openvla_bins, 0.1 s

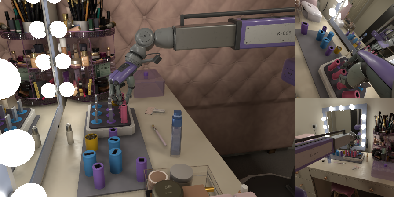R -88 9 832, 0 93 38, -79 23 -57, 13, tips 15 32 122, 24 61 123, 7 60 123, -8 29 64, -17 31 56. Camera 447, 0 -92 -40

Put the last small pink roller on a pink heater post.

128 129 128 128 128 128 36 127 122 130 128 131 129 128 130 129 128 128 129 128 128 128
